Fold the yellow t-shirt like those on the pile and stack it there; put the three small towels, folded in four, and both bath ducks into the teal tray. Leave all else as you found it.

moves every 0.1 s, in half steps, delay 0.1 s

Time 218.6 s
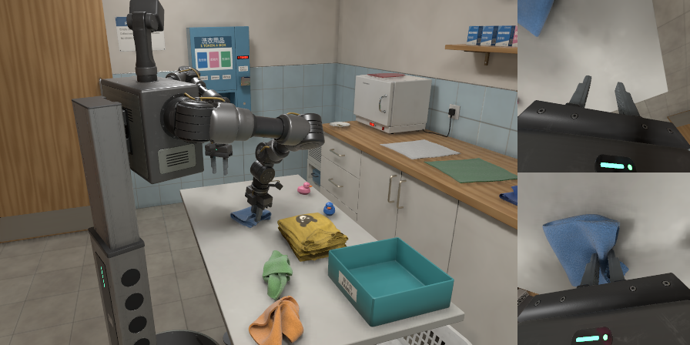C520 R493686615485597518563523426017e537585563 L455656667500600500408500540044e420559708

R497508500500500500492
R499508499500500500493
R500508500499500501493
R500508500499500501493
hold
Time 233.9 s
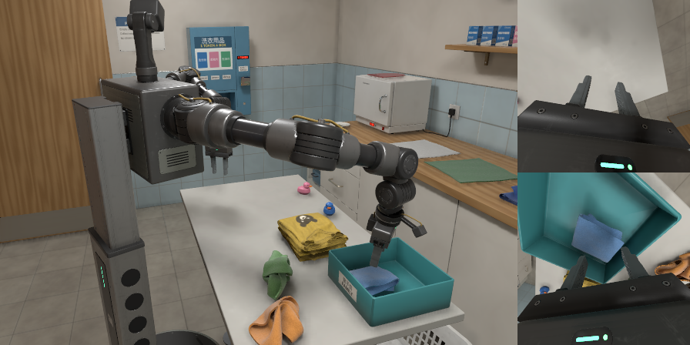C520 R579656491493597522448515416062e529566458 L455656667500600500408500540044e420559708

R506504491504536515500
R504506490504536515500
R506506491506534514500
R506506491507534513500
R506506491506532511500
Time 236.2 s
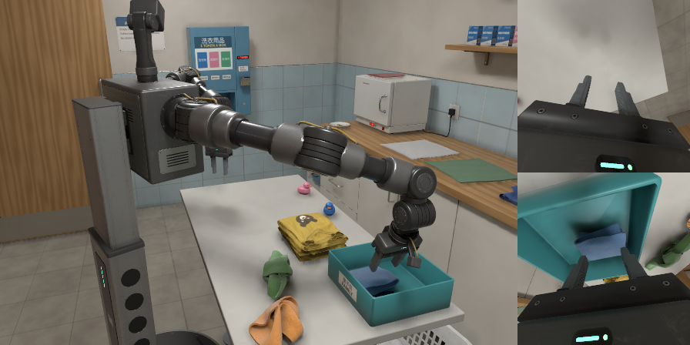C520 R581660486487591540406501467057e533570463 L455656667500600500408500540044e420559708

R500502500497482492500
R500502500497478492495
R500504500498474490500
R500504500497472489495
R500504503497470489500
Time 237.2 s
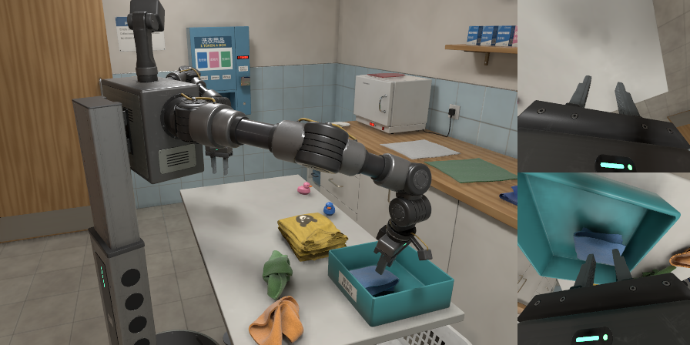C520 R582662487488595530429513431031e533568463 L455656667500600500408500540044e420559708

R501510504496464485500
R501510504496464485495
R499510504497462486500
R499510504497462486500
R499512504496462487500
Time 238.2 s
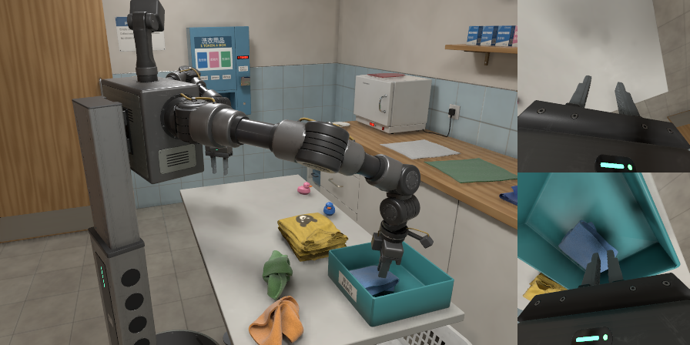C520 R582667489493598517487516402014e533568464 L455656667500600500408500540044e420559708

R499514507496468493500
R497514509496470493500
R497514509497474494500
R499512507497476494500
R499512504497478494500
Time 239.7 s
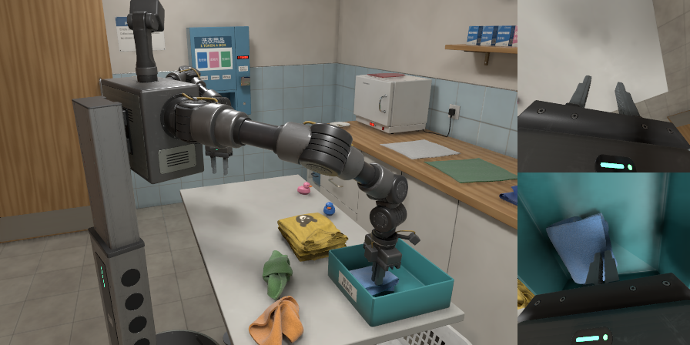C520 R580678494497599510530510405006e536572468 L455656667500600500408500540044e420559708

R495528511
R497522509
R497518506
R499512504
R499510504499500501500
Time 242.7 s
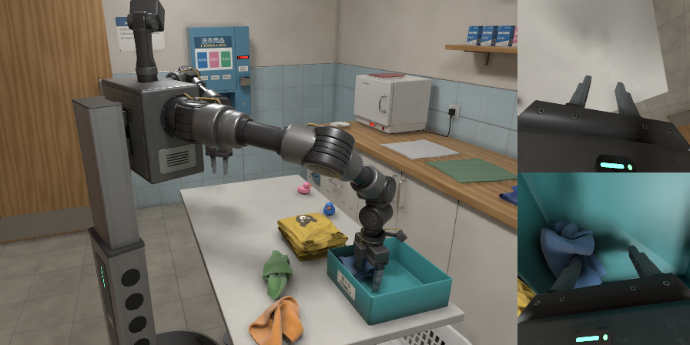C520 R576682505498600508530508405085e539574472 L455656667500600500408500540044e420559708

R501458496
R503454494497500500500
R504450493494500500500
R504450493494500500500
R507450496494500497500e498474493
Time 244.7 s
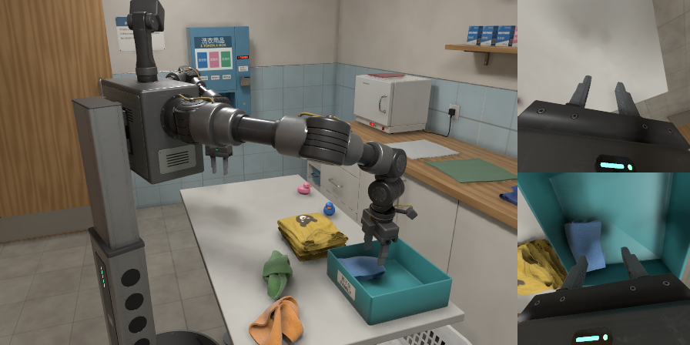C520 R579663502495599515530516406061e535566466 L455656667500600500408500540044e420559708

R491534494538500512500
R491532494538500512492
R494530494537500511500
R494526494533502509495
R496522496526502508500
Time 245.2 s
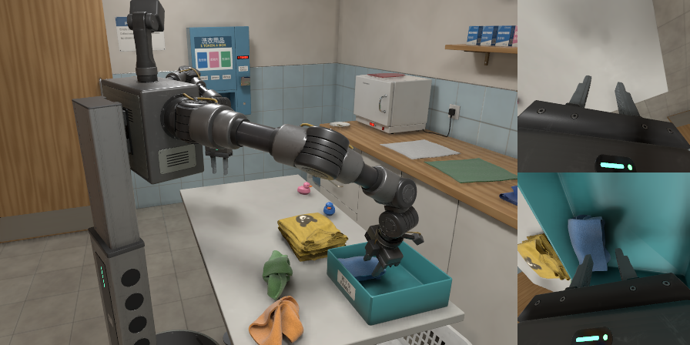C520 R578670501486590542527544415041e533572464 L455656667500600500408500540044e420559708

R494516497520500505500
R497508497511500503500
R499502499
hold
hold
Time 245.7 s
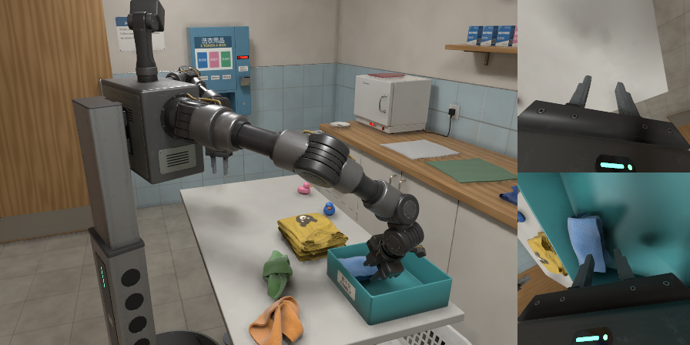C520 R577673500483582555525557422036e534576465 L455656667500600500408500540044e420559708

R499504504501500501500
R497506509504500501506
R497512514504500501500
R497514517504500501511
R496518521507500501500
R496518521509500503500
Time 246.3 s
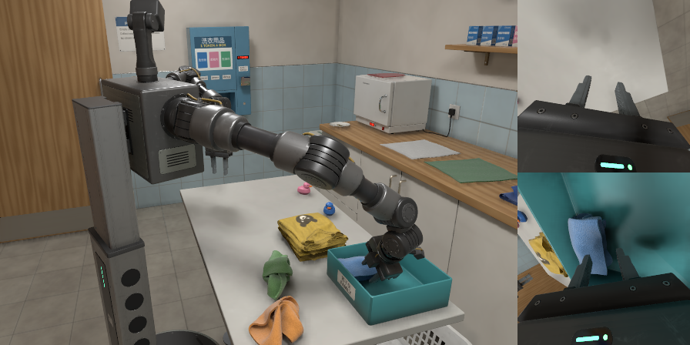C520 R577676503482580557524559423047e534578466 L455656667500600500408500540044e420559708

R493522521509500503500
R493524521
R492520523503500500500
R492514526
R492506526
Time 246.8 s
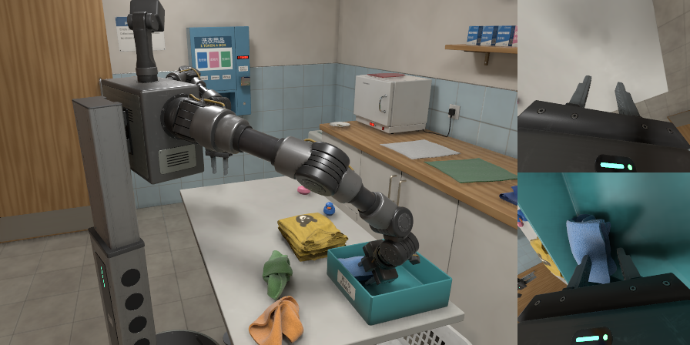C520 R575681508480577561523564427047e535583468 L455656667500600500408500540044e420559708

R492502523
R493500518501500501500
R495500514
R496500510
hold
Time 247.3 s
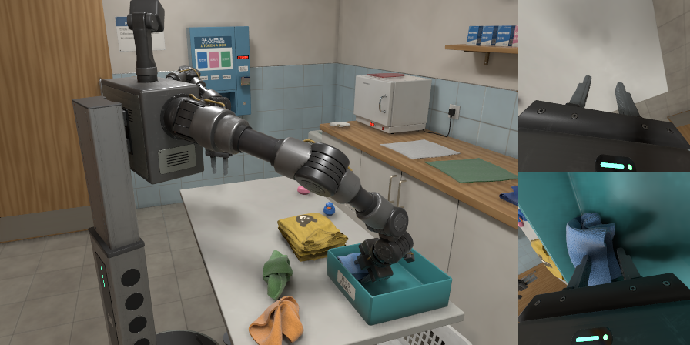C520 R574681513480577561523564427047e535583468 L455656667500600500408500540044e420559708

hold
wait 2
R500498500
R499494501500500500492
R499492501
R500490500500500500483
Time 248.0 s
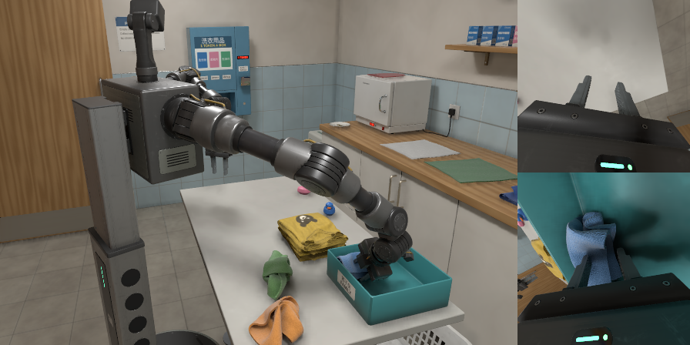C520 R573681514480576561523564427047e535583468 L455656667500600500408500540044e420559708

R501490501
R500490503500500500490
R499492504500500500490
R499494501500500500497
R499496501
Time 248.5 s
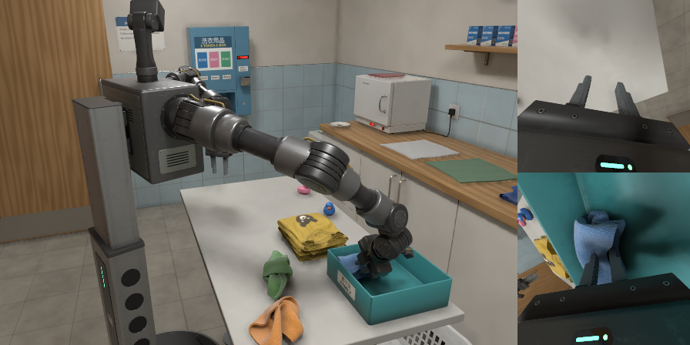C520 R573679514480576561523564427020e534581467 L455656667500600500408500540044e420559708

hold
hold
R500500500500500500491
hold
R500498500500500500494
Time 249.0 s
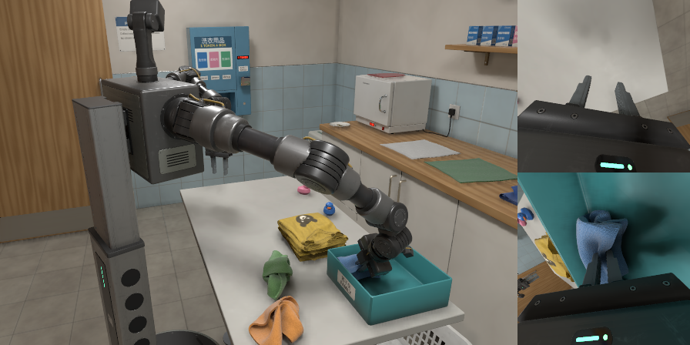C520 R573678514480576561523564427011e534581467 L455656667500600500408500540044e420559708

R500498500500500500494
R500498500500500500495
R500500500500500500495
R500500500500500500495
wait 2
R501500496499500499500
R504502490
R507502482496500499500
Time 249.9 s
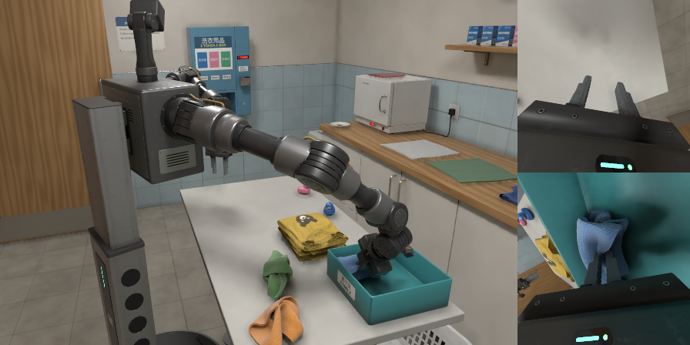C520 R573678514480577561523564427010e534581467 L455656667500600500408500540044e420559708

R508504477496500499500
R511504474494500497500
R514504472494500497500
R514504472491500497500
R514506469489500497500
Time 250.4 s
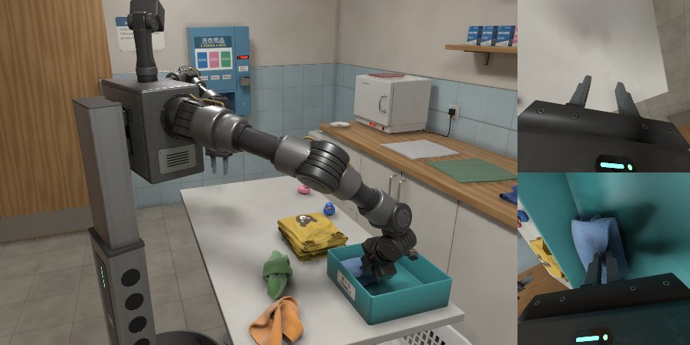C520 R576679509482579558524561425010e535581468 L455656667500600500408500540044e420559708

R514506469487500496500
R514504466487500496500
R514504469487500496500
R512506470487500496500
R511504474487500496500
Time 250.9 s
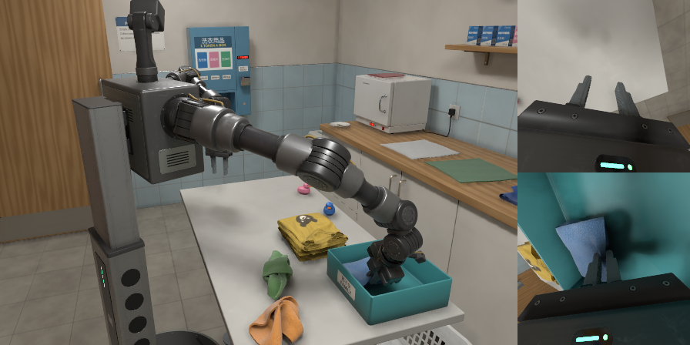C520 R579680501484585551526553419010e536580469 L455656667500600500408500540044e420559708

R511502477487500496500
R510502481490500496500
R507504484491500497500
R507502487493500499500
R506502491494500497500
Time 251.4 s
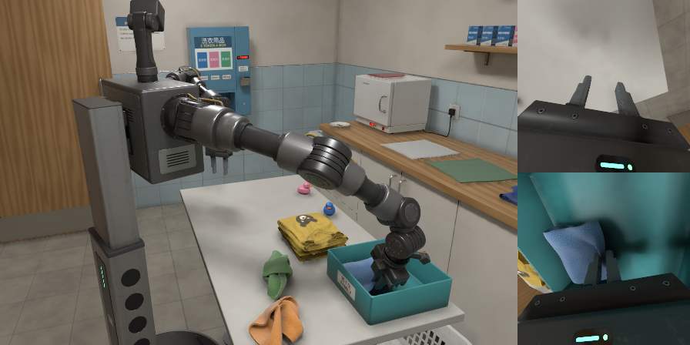C520 R581681496487589543527545415010e536579470 L455656667500600500408500540044e420559708

R501500496
hold
hold
hold
hold
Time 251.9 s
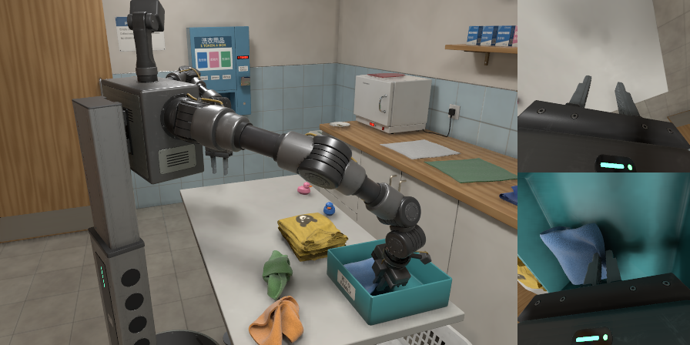C520 R582682494488591541527542414010e536579470 L455656667500600500408500540044e420559708

R503494494
R504486490
R504478487
R504474487
R507468487
R507468487
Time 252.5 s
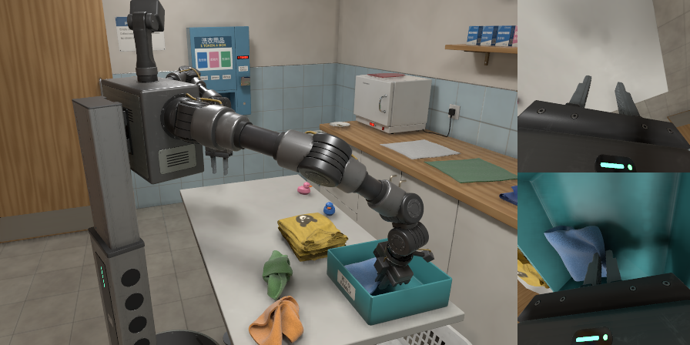C520 R583678492488591541527542414010e536577469 L455656667500600500408500540044e420559708

R506472491
R503478494
hold
hold
hold
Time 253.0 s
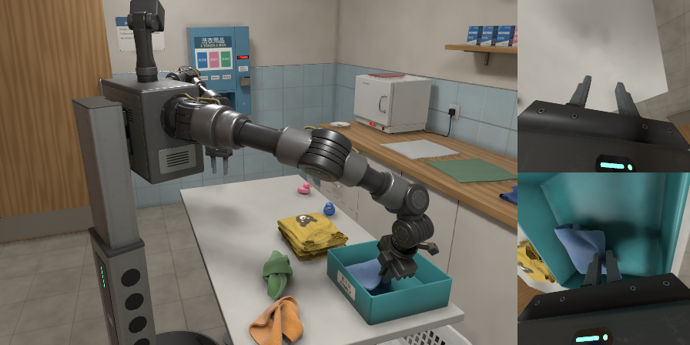C520 R584672490488591541527542414010e536574468 L455656667500600500408500540044e420559708

R501506496497500500500
R503512491
R504520484496500499500
R505524483494500497500
R507528482491500497500
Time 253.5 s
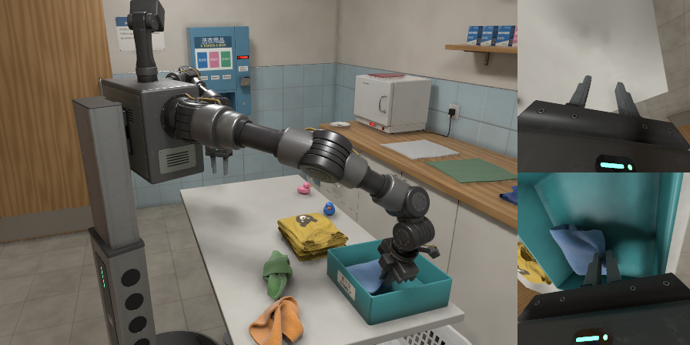C520 R584674489488591539527541413010e537575469 L455656667500600500408500540044e420559708

R507528482490500496500
R505528483487500496500
R504526484487500496500
R503524489487500496500
R501520490490500496500
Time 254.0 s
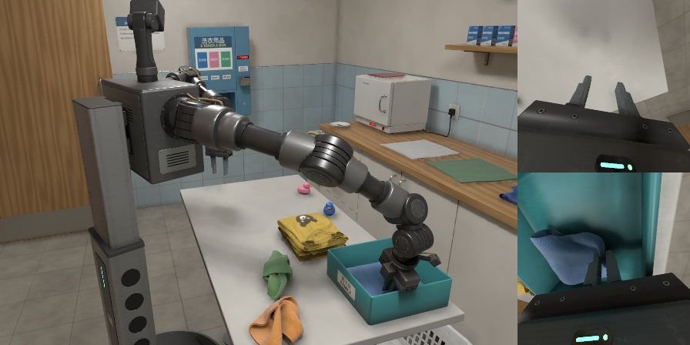C520 R586682484490595530529532410010e538579472 L455656667500600500408500540044e420559708

R503516494490500496500
R501510496494500497512
R501508499497500500500
R500506500
hold
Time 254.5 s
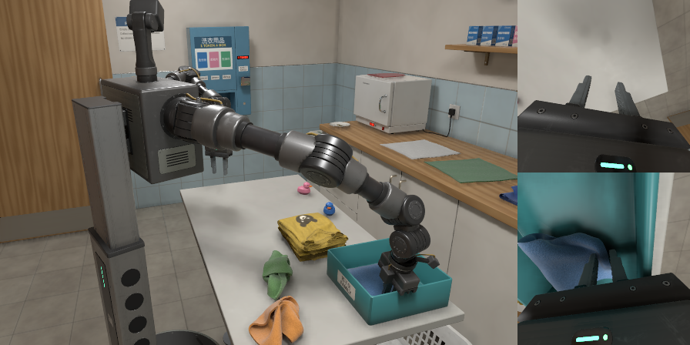C520 R586684483493597524529525408022e538579472 L454656667500600500408500540044e420559708

R499504501501500501520
R499500501497500500500
R497496503491500497500
R496482507483500495500
R490470513479500493500
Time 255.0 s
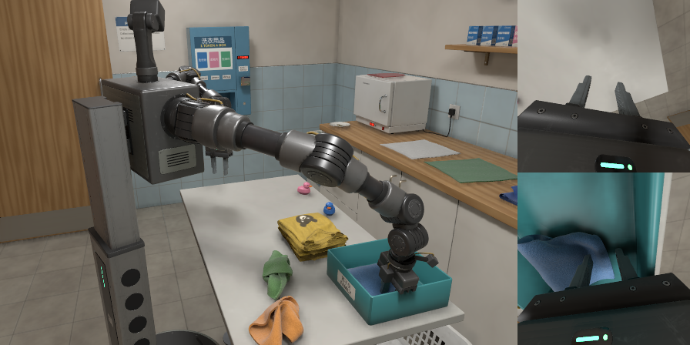C520 R586684483494598520529521407042e538578472 L455656667500600500408500540044e420559708

R489460520476498493500
R486460520476498493500
R492468517482500493500
R496480513487500496500
hold
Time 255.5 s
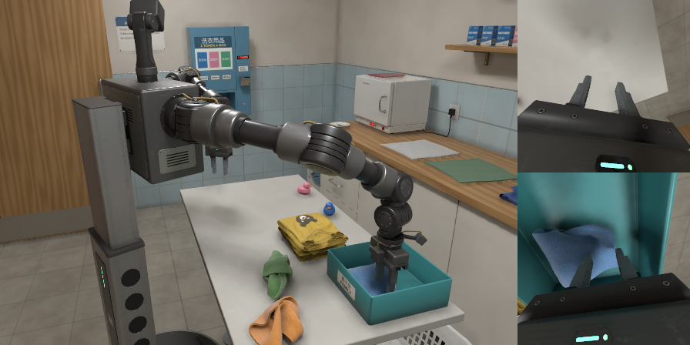C520 R584675487500600502530502405042e536571468 L455656667500600500408500540044e420559708

hold
hold
R497498500500500500500
hold
hold
R500500500
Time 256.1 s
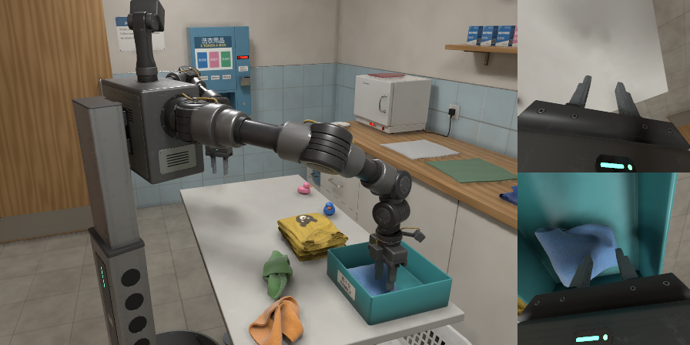C520 R583675488500600500531500405042e536570468 L455656667500600500408500540044e420559708

R501504499
R500510494501500501500
R500516492504500501500e504502504
R498522487506500503500
R500526489507500501500
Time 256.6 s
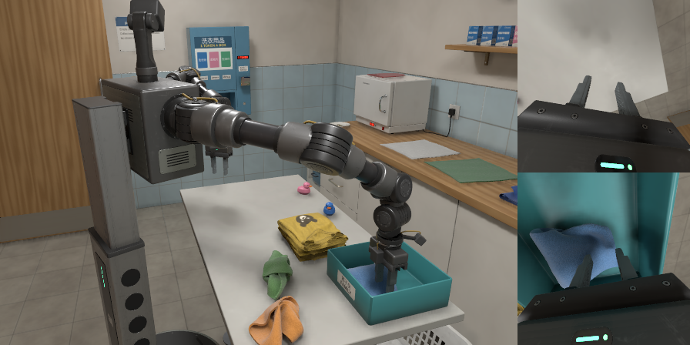C520 R584677486499600502530502405042e537571468 L455656667500600500408500540044e420559708

R500532489507500501500
R500532494507500501500
R500532497
R499528499
R499522499
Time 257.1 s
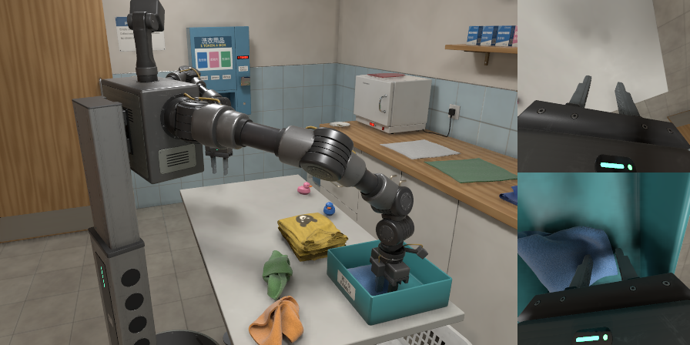C520 R584684485498600507531507405042e537575470 L455656667500600500408500540044e420559708

R500514500
hold
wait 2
R500504503
R497504506500500500495
R497504509
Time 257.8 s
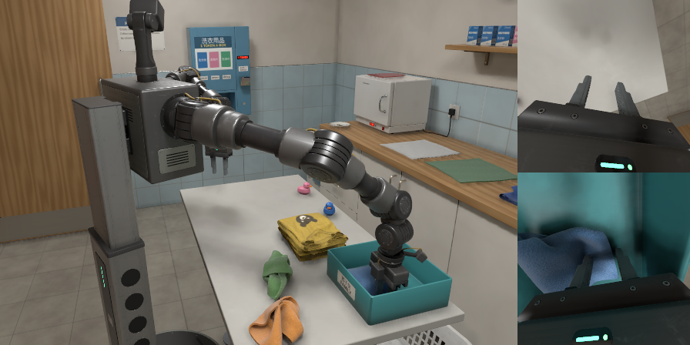C520 R583686485498600506530507405042e538576471 L455656667500600500408500540044e420559708

R496504510501500501492
R497504509
R497504506500500500492
R497502509
R499502504499500499495
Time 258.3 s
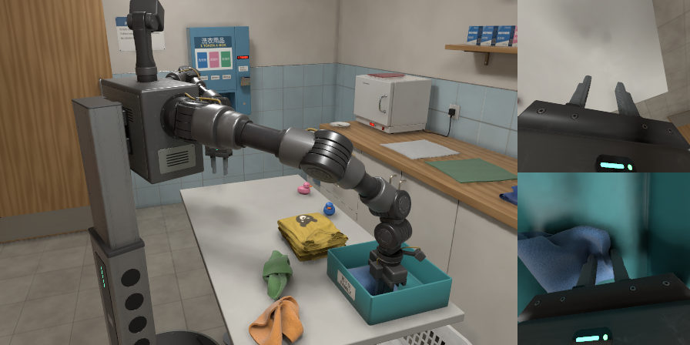C520 R583686487498600507530508405024e538576471 L455656667500600500408500540044e420559708

R497504509
R497504506500500500494
R497502509
R497504506
R497504506499500501496
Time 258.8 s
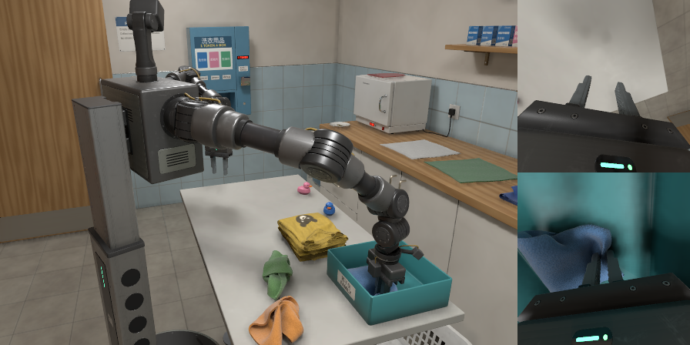C520 R582686488498600507530507405013e538576471 L455656667500600500408500540044e420559708

hold
hold
hold
R499504501500500500495
R499504501500500500495
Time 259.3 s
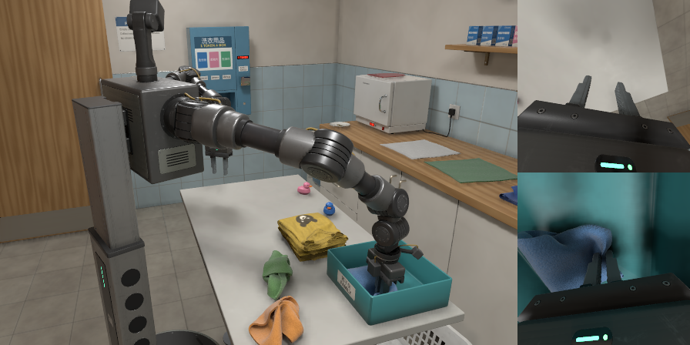C520 R582686488498600506530507405010e538576471 L455656667500600500408500540044e420559708

hold
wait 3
R497494506501500501500
R496482507
R495464511503500503490
R495450511504500501500
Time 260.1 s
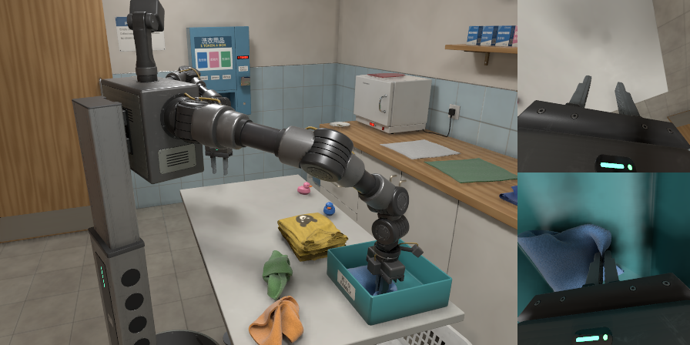C520 R582684489498600507530507405005e537575470 L455656667500600500408500540044e420559708

R496438513506500503500
R496432513506500503500
R496430513506500503500
R495432511507498504500
R497436509509500503500
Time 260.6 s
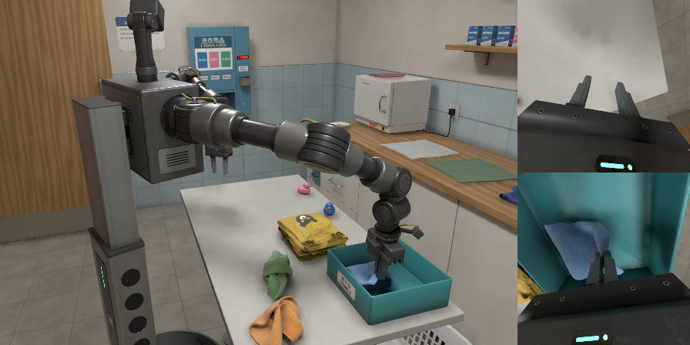C520 R581670492497599511530511405004e534569465 L455656667500600500408500540044e420559708

R497440509509500503500
R497452506506500503500
R497462506
R499480501501500501500
hold
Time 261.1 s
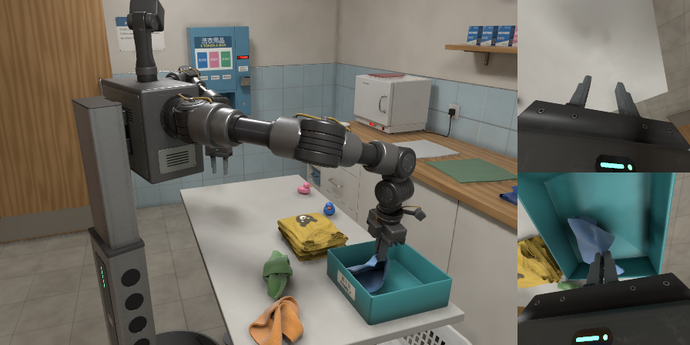C520 R581658494495599516530517406004e532565461 L455656667500600500408500540044e420559708

hold
hold
hold
R499486501503502497500
R500472503504504493500
R500454503507506487500
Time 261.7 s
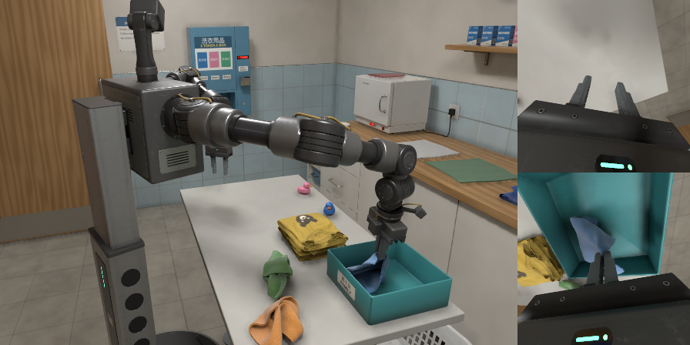C520 R581656494495599516530517406004e531565460 L455656667500600500408500540044e420559708

R499442504508506483500
R497430506510508481500
R497422509510508479500
R500414511512510476500
R502406513512512473500
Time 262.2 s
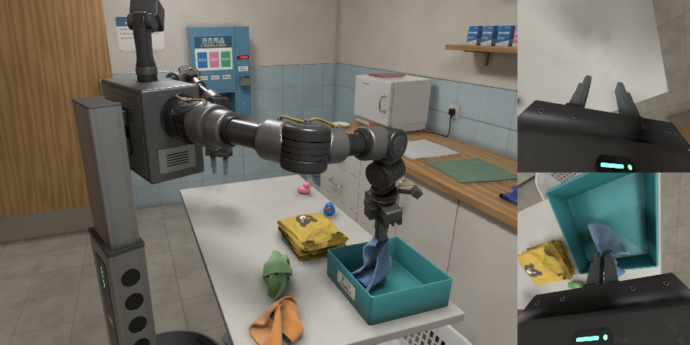C520 R580643495508597522527519406004e521564450 L455656667500600500408500540044e420559708

R500402514514512474500
R500400517512510476500
R500400520512508479500e480510486
R502400521511508483500
R502402524512506484500
